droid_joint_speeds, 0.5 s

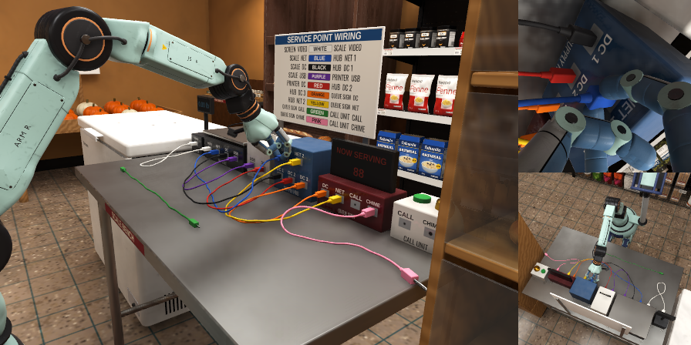R joints -7 14 83 -16 33 18, 680 42 906, 62 -5 -78, 78 -2 62, 21, tips 0 29 101, 14 -4 140, -12 -4 140. Torso joints 30. Base. Camera 31 -738 1153, 57 77 -28, 81 -59 1

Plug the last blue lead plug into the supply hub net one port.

[0.00, -0.05, 0.08, -0.02, -0.03, 0.02, 0.96, 0.000, -0.001, -0.002, 0.025, 0.006, 0.007, -0.027, 0.005, 0.009, 0.000, 0.000, 0.000, 0.000]
